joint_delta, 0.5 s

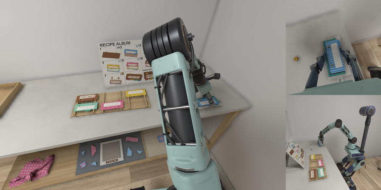R joints -15 42 -46 102 -5 29 69, 517 -319 39, 7 -57 -82, -99 -12 0, 64. Torso joints 237. Base. Camera 3 127 579, 73 -7 -68, -10 -99 0

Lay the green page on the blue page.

R472469482501489532499500
